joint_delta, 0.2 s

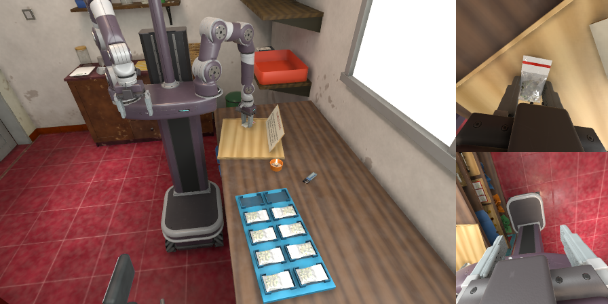R joints -24 -6 3 140 0 43 24, 261 -98 324, 0 0 -100, 0 -100 0, 94. L joints 124 19 73 88 -32 1 35, -79 393 22, -1 -1 -100, 80 59 -1, 40. Torso joints 760. Base. Camera 1160 189 785, -79 5 -61, 10 99 -4

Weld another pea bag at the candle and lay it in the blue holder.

R500500500500500500499500 L499495490515501500500494 B500500500
